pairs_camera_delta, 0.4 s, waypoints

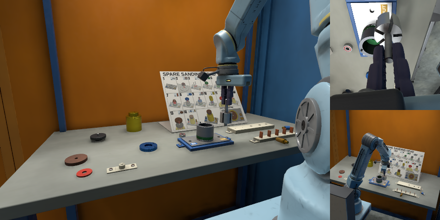R 208 -31 574, 2 98 18, 52 15 -84, 9. Camera 229, -1 -98 -18

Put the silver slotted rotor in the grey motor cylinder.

position x=-64 y=-20 z=+4 rotation rx=+0.0 ry=-11.5 rz=-2.0 grip=-9
